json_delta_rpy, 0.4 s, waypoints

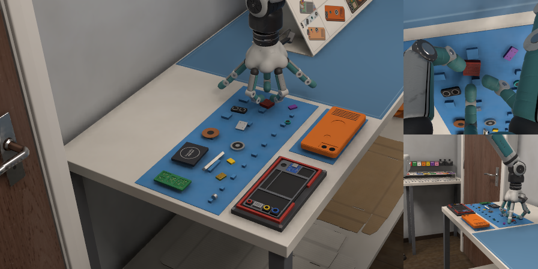R 678 -1 23, -1 -1 -100, -63 77 0, 32, tips 0 -24 133, 110 -35 132, 14 19 133, -14 19 132, -111 -36 131. Base. Camera -211 1068 874, 60 -57 -57, -72 -69 -6

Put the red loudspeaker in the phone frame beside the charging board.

{"arm": {"position": {"x": -1.5, "y": 0.3, "z": -0.1}, "rotation": {"roll": -1.1, "pitch": 1.0, "yaw": -38.9}, "thumb": {"thumb_x": 0.0, "thumb_y": 0.0, "thumb_z": -0.1}, "index": {"index_x": 3.5, "index_y": -1.1, "index_z": -3.5}, "middle": {"middle_x": -0.7, "middle_y": 0.6, "middle_z": 0.2}, "little": {"little_x": -2.0, "little_y": -0.7, "little_z": -2.1}}}
